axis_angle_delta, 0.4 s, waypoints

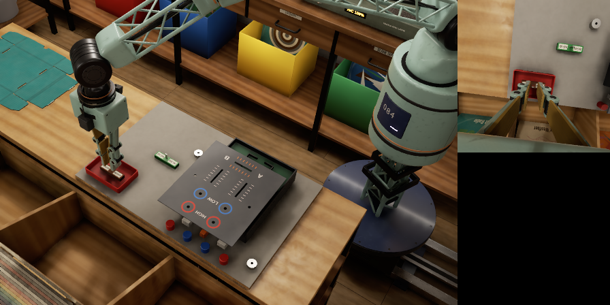R 1053 -178 77, 0 0 -100, -43 90 0, 20. Base. Camera 1253 761 1154, -35 -56 -75, -87 49 4

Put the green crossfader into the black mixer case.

position: -13.3 2.5 1.8; rotation: -0.12 0.53 -0.84 0.6; gripper: 2.4
base: 0.0 0.0 0.0
